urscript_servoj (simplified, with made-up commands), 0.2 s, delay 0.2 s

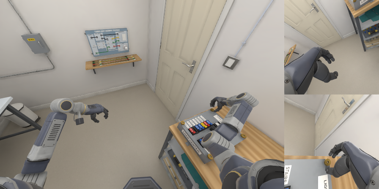R joints 39 50 14 55 13 -75 -41, 546 -576 102, 0 0 -100, 98 -18 0, 36, tips 14 21 124, 23 71 125, 6 72 125, -10 40 66, -21 39 59. L joints 65 44 -62 99 66 -86 -36, 470 240 138, 0 0 -100, -62 78 0, 35, tips 15 -22 125, 24 -72 125, 6 -72 125, -10 -41 66, -21 -39 59. Torso joints 655. Base. Head -3 43. Camera 116 -4 672, 73 -4 -68, -5 -100 0
right: servoj([0.6842, 0.8769, 0.2488, 0.9551, 0.2238, -1.3112, -0.7180])
right: rq_move(160)
right: set_thumb([0.014, 0.021, 0.124])
right: set_index([0.023, 0.071, 0.125])
right: set_middle([0.006, 0.072, 0.125])
right: set_ring([-0.010, 0.040, 0.066])
right: set_little([-0.021, 0.039, 0.059])
left: servoj([1.1284, 0.7726, -1.0829, 1.7210, 1.1550, -1.5009, -0.6343])
left: rq_move(162)
left: set_thumb([0.015, -0.022, 0.125])
left: set_index([0.024, -0.072, 0.125])
left: set_middle([0.006, -0.072, 0.125])
left: set_ring([-0.010, -0.041, 0.066])
left: set_little([-0.021, -0.039, 0.059])
set_torso([0.655])
set_base([0.000, 0.000, 0.0000])
set_head([-0.0513, 0.7490])

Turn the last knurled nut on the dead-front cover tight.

right: servoj([0.6866, 0.8563, 0.2520, 0.9234, 0.2321, -1.2648, -0.7377])
right: rq_move(162)
right: set_thumb([0.015, 0.021, 0.124])
left: set_thumb([0.015, -0.021, 0.125])
left: set_middle([0.006, -0.072, 0.126])
left: set_ring([-0.010, -0.041, 0.065])
set_base([0.000, 0.000, -0.0006])
